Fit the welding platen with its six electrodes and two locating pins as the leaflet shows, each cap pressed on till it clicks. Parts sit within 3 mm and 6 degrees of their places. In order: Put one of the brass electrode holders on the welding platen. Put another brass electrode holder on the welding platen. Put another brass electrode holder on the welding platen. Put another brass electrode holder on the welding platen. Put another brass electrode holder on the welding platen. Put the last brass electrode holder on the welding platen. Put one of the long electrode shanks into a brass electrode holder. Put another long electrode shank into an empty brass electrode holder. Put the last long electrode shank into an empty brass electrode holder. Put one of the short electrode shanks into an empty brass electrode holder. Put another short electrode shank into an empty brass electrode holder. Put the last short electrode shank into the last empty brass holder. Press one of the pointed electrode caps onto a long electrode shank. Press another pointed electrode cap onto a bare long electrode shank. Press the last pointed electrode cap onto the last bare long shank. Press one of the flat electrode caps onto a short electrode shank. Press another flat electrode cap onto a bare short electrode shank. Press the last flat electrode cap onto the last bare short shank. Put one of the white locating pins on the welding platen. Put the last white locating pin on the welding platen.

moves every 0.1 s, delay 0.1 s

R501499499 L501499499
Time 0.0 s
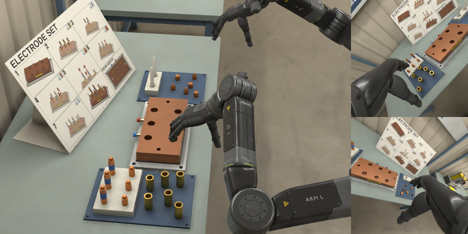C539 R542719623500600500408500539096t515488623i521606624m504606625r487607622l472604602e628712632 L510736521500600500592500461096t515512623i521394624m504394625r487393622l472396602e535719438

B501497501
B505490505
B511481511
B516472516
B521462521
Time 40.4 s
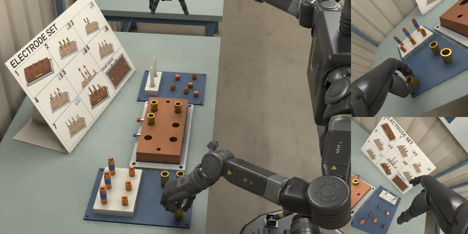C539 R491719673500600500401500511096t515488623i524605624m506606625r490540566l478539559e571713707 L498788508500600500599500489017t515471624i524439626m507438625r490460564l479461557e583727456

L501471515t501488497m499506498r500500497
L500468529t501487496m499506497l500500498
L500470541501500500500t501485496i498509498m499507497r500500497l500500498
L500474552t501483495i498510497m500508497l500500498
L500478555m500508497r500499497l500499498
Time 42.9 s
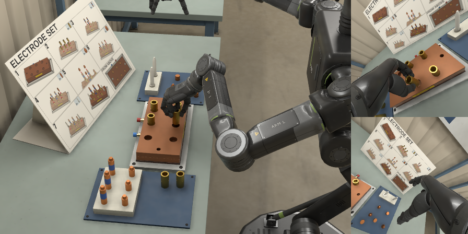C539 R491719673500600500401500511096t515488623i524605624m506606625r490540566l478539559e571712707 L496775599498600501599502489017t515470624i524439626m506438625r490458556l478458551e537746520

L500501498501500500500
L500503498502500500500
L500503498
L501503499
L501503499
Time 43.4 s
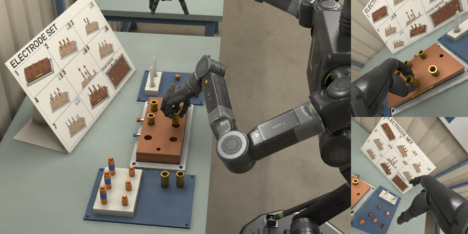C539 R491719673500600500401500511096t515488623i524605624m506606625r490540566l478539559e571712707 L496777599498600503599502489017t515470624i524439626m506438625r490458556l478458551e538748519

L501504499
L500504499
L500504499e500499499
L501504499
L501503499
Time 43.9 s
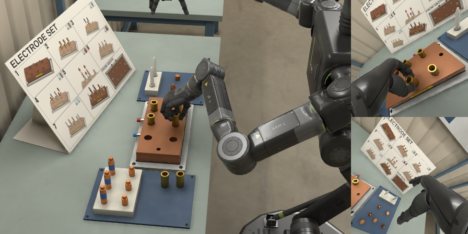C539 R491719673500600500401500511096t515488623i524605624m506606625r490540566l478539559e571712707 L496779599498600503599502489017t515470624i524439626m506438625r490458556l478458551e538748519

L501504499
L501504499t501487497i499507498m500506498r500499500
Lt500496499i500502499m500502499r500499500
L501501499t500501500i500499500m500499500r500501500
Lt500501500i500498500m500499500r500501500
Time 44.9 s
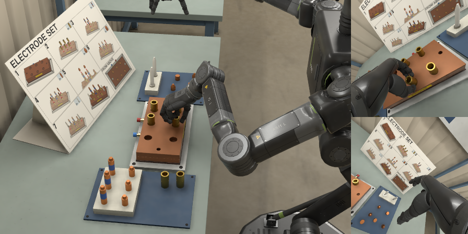C539 R491719673500600500401500511096t515488623i524605624m506606625r490540566l478539559e572712707 L496782599498600503599502489028t514476625i524433626m506433626r490458557l478459551e539749519

Ll501501503
L501499498t500499500r500500503l501502504
L501499497r500500502l500501504
Lr500500502
Lr500500502
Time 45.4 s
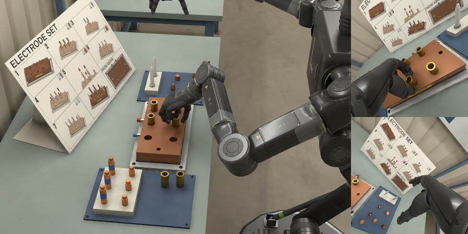C539 R491719673500600500401500511096t515488623i524605624m506606625r490540566l478539559e571712707 L496782599498600503599502489033t515477625i524429626m506429626r490460563l478461557e539749518

Lr500500502l501500502
Lr500500502
L501495500
L501487499
L501476498
L500467495
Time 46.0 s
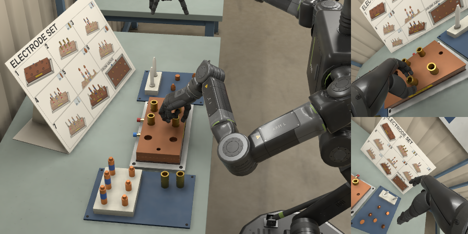C539 R491719673500600500401500511096t515488623i524605624m506606625r490540566l478539559e571712707 L496779599498600503599502489033t515477625i524429626m506429626r490460566l479461560e538747519

L498463485500504500500
L496466468499511500500e498480467
L494474452499516499500
L492484443499519499500
L492495441499519499500
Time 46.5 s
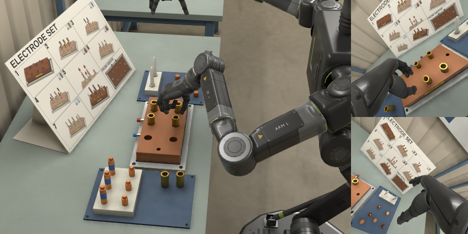C539 R491719673500600500401500511096t515488623i524605624m506606625r490540566l478539559e571712707 L494764585499600502596501473033t515477625i524429626m506429626r490460566l479461560e540739501

L492503441499519500500
L492508442499518500500
L492513442499518500500
L493517445500514500500
L493521448500508500500e529494468
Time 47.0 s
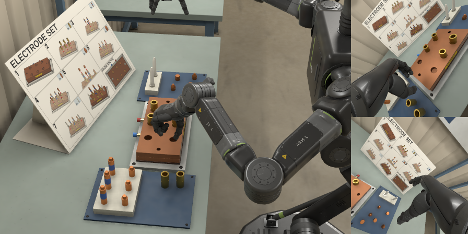C539 R491719673500600500401500511096t515488623i524605624m506606625r490540566l478539559e571713707 L490767555500600500583500444033t515477625i524429626m506429626r490460566l479461560e555737477

L494523456
L495524464
L498522477
L500516492
L501509502
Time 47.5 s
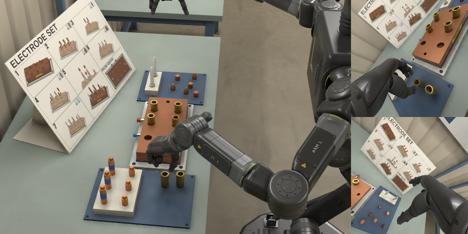C539 R491719673500600500401500511096t515488623i524605624m506606625r490540566l478539559e571712707 L487779537500600500580500441033t515477625i524429626m506429626r490460566l479461560e564737469

hold
hold
hold
hold
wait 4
L502506501
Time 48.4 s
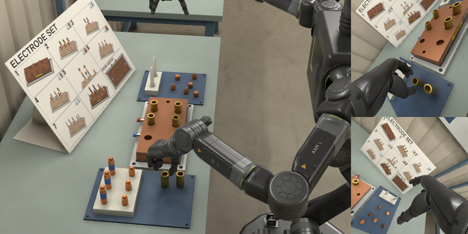C539 R491719673500600500401500511096t515488623i524605624m506606625r490540566l478539559e571712707 L487780538500600500580500441033t515477625i524429626m506429626r490460566l479461560e563737470

L502513501
L502517501
L501515500t500496500i500505500m500504500
L501513500t500494500i500507500m500506500
L501508500i500507500
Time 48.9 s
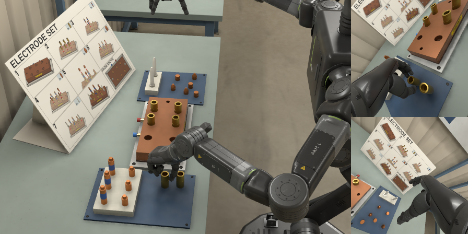C539 R491719673500600500401500511096t515488623i524605624m506606625r490540566l478539559e571712707 L488788538500600500581500441026t515474625i524433626m506432626r490460566l479461560e564740470

L501503500t500495500i500507500m500506500
Lt500495500i500502500m500506500
Lt500500499i500502499m500506500
Lt500496499i499506499m500502499
Lt501489497i499509498m500504497r500500498l500499498
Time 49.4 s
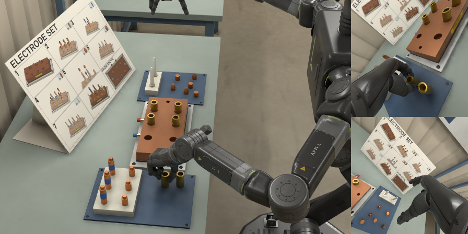C539 R491719673500600500401500511096t515488623i524605624m506606625r490540566l478539559e571712707 L488789538500600500580500441019t515472625i524437626m506438626r490460566l479461560e564741470

L501496500t501485496i499509498m500504497r500500497l501500497
L501490500l501500497
L500481503500496500500t502486496i498509497m500505498r500500497l501500497
L498472508501489500500t503486496m500507498r500500497
L495468519501484501500t503485496i498510497m500507497l500500497
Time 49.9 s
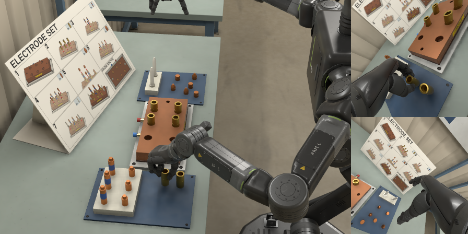C539 R491719673500600500401500511096t515488623i524605624m506606625r490540566l478539559e571712707 L487783540500600500584500446017t514470624i525439626m506438625r490460561l479461556e563739471

L491470531501482501500t503483495m500508497r500500497l500500498
L488475540500481501500t503481494i498511496l500500498
L487479545500481500500i497511496r500499497l500499498
L487483547500481500500e465502546
L487487547500482501500m499508497e468500548
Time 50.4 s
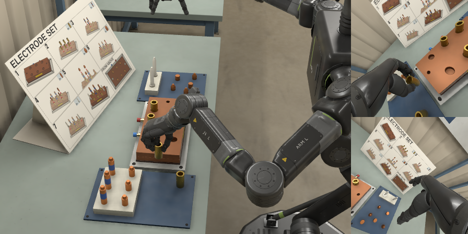C539 R491719673500600500401500511096t515488623i524605624m506606625r490540566l478539559e571712707 L481772559500600501597501476016t514470624i524439626m507439625r490459558l479460553e548741488

L487491547500486501500t504482495r500499499l500499499
L487496545
L488502540500498501500
L490508534t503481494m500507497r499499499l500499499
L494511523
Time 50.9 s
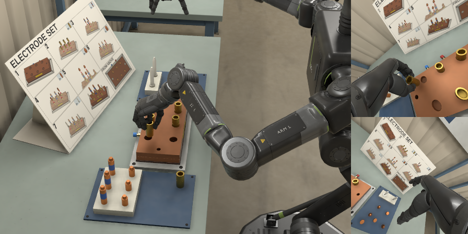C539 R491719673500600500401500511096t515488623i524605624m506606625r490540566l478539559e571712707 L474772581499600501599502489017t515471624i524439626m506439625r490458557l478459551e538742510

L498509508
L501505498
L502502496
hold
hold
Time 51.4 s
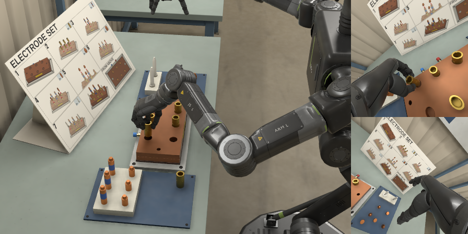C539 R491719673500600500401500511096t515488623i524605624m506606625r490540566l478539559e571712707 L473775583498600501599502489017t515471624i524439626m506439625r489458556l478458551e538743512

hold
L501499499501500500500
L501502498502500499500
L500504497
L500504497
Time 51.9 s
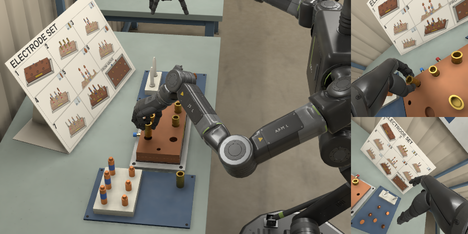C539 R491719673500600500401500511096t515488623i524605624m506606625r490540566l478539559e572712707 L473776583499600503599501489017t515471624i524439626m506439625r489458556l478458551e538744511

L501503499
L501503499
L501503499
L501504499
L501504499
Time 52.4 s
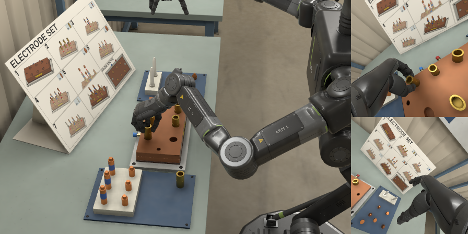C539 R491719673500600500401500511096t515488623i524605624m506606625r490540566l478539559e572712707 L473779582499600503599501489017t515471624i524439626m506439625r489458556l478458551e539745511

L501504499
L501503499
L501503499
L501503499t502490498i499506499m500503499
L501502499t499500500i500501500m500501500
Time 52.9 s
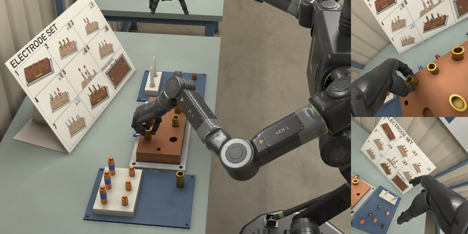C539 R491719673500600500401500511096t515488623i524605624m506606625r490540566l478539559e572712707 L473781582499600503599501489017t515471624i524438626m506439625r489458556l478458551e539746511

L501501499t500501500i500499500m500499500
Lt500501500i500498500m500498500
Lt500501499i500498499m500498499
Lt500502500i500497500m500497500
Lt500506500i499492500m500493500r500500503l500501503
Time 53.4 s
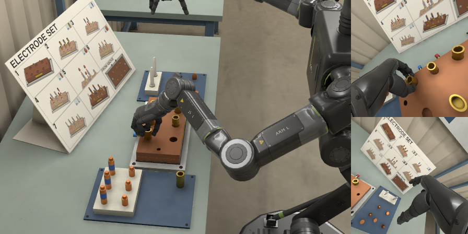C539 R491719673500600500401500511096t515488623i524605624m506606625r490540566l478539559e571712707 L473782582499600503599501489022t515473624i525436626m506436625r489458556l478458551e539747511

Lt500505500i499493500r500501504
Lt501502500r501503504l501502506
L501498499i500499499r500501505l501501503
L501492499r500500504l500500503
L501484499r500500504l500500502
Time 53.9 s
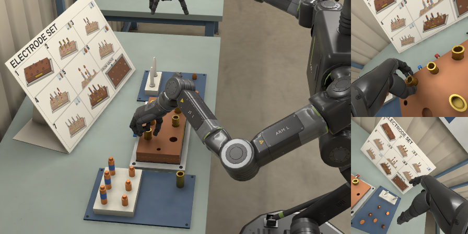C539 R491719673500600500401500511096t515488623i524605624m506606625r490540566l478539559e571712707 L473781582499600503599501489032t515477625i524429625m506430626r490459563l478460557e539746511

L501473499r500500502e494486499
L502464497r500500502e493482497
L510466483l501500501e498485484
L521473465499500499500
L528486452
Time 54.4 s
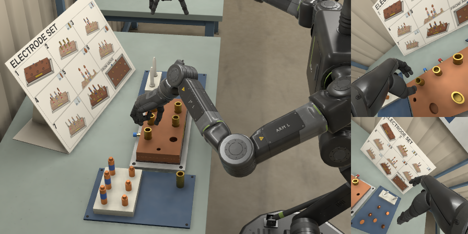C539 R491720673500600500401500511096t515488623i524605624m506606625r490540566l478539559e571713707 L477767576499600502599501489032t515477625i524429625m506430626r490459565l479460559e539740504

L530496448499500499500l500501501
L531506447
L531511449498500499500
L530516451
L527519455
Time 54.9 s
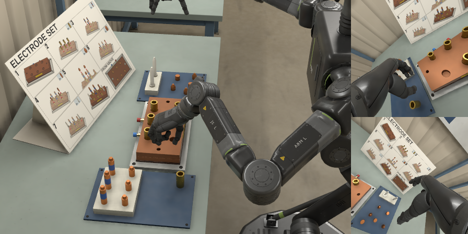C539 R491719673500600500401500511096t515488623i524605624m506606625r490540566l478539559e571713707 L492769551499600500599501489032t515477625i524429625m506430626r490459566l478461560e554741480

L523522462e536494463
L519523468
L511518483
L504514496
L500507503
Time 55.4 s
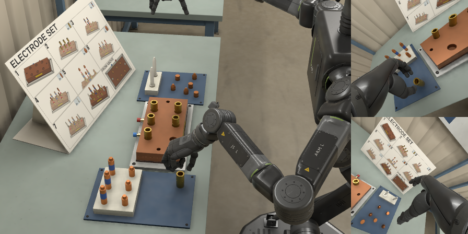C539 R491719673500600500401500511096t515488623i524605624m506606625r490540566l478539559e571712707 L500779538500600500599500489032t515477625i524429625m506430626r490459566l478461560e566740468

L499503502
hold
hold
hold
L501505500
